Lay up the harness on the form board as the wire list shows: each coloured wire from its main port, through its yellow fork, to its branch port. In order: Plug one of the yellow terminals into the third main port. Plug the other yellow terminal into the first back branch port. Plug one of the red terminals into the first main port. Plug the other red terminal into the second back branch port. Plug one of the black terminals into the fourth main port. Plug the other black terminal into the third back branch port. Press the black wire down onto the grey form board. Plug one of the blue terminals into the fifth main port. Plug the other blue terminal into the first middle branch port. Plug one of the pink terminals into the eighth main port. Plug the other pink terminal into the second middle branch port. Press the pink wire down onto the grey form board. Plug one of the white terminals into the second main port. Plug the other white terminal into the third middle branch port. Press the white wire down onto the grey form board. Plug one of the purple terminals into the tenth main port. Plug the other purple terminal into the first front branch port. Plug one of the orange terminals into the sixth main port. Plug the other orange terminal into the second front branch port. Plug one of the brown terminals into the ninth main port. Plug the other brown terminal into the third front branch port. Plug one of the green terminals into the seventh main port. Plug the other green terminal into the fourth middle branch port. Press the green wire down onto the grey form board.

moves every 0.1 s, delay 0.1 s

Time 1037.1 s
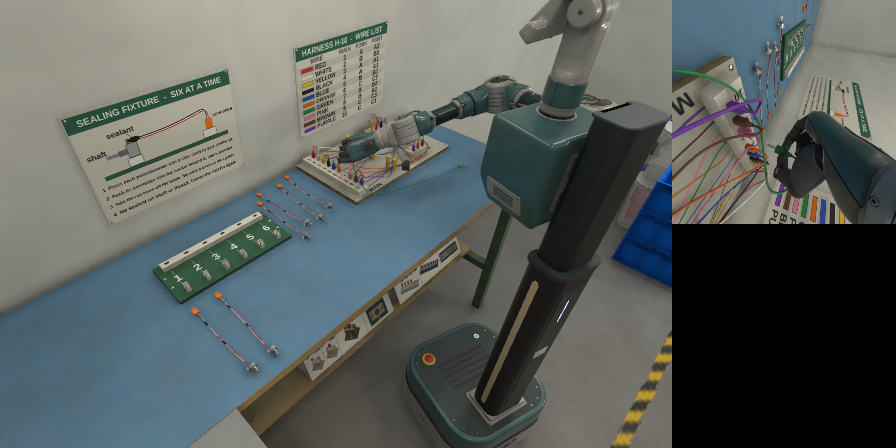C541 R508678537446553565424502435000t518536606i519556608m507545562r490543556l478541551e626633550

hold
hold
hold
hold
hold
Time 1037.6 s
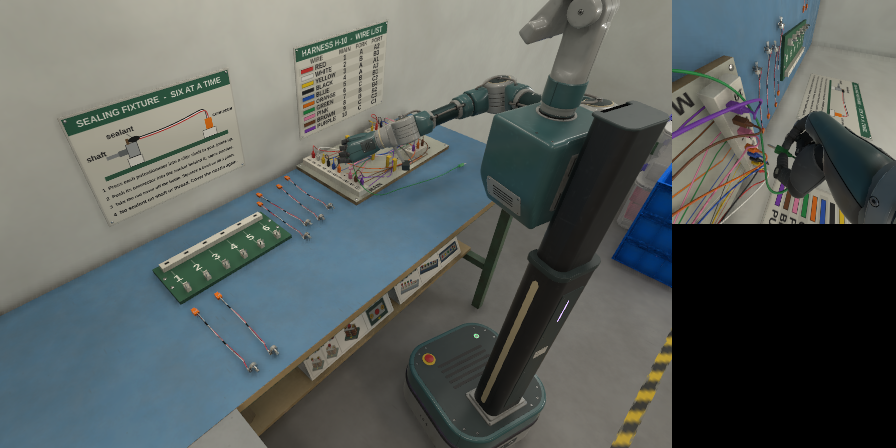C541 R508678537446553565424502435000t518536606i519556608m507545562r490543556l478541551e626633550

hold
hold
hold
hold
hold
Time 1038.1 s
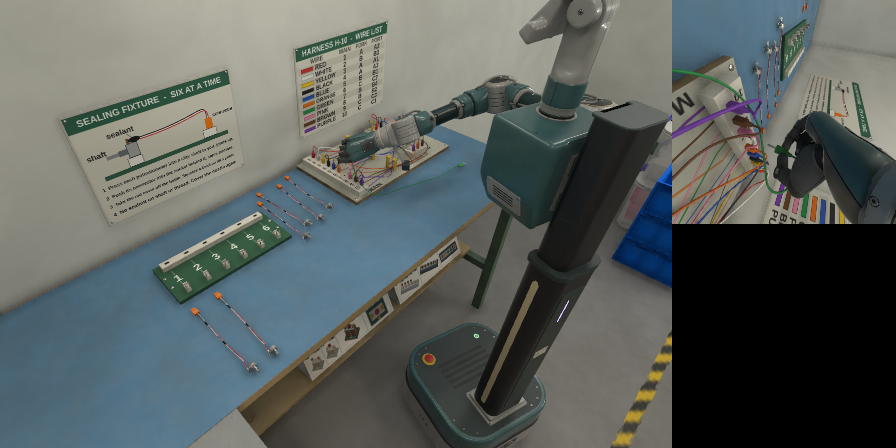C541 R508678537446553565424502435000t518536606i519556608m507545562r490543556l478541551e626633550

hold
hold
hold
hold
hold
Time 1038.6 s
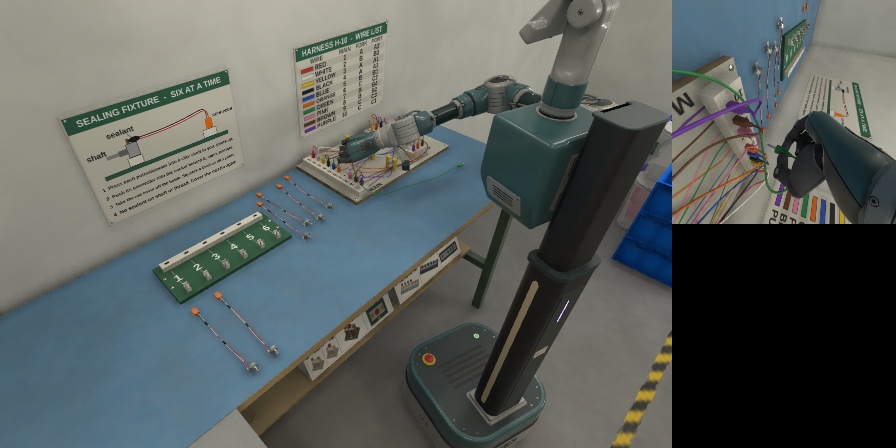C541 R508678537446553565424502435000t518536606i519556608m507545562r490543556l478541551e626633550

hold
hold
hold
hold
hold
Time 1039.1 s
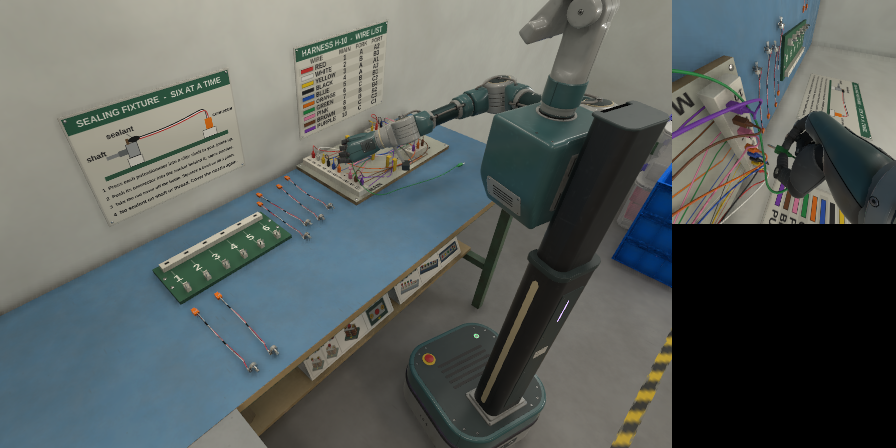C541 R508678537446553565424502435000t518536606i519556608m507545562r490543556l478541551e626633550

hold
hold
hold
hold
hold
